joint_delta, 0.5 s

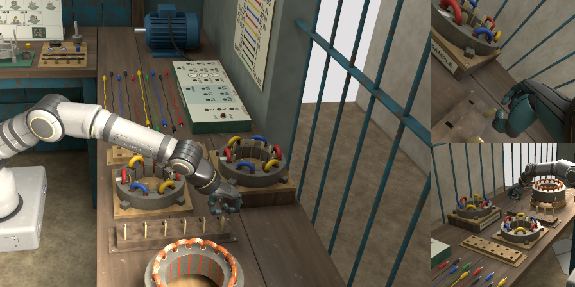R joints 27 46 4 58 18 43 -34, 639 -207 876, 0 0 -100, 100 -1 0, 5, tips 14 27 91, 15 52 92, 5 36 63. Torso joints 429. Base. Camera 373 -1055 1637, 22 82 -53, 97 -21 7

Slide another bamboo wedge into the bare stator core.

R504512507522505468486495t501506500i501490499m500500500 B500500500
